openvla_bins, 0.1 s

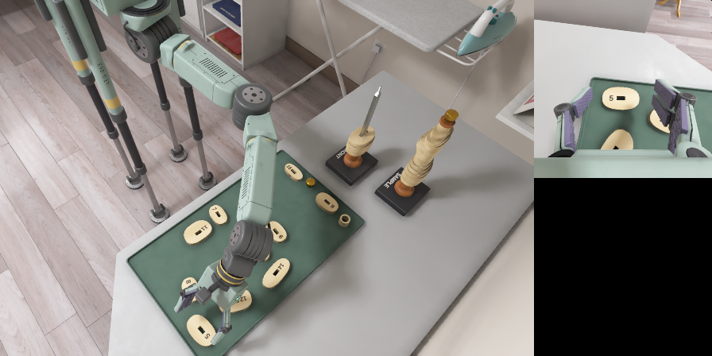R -150 318 813, -48 79 37, -74 -59 32, 94. Base. Camera 937, 4 -56 -83

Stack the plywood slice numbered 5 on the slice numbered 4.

128 130 129 128 128 128 200 128 128 128
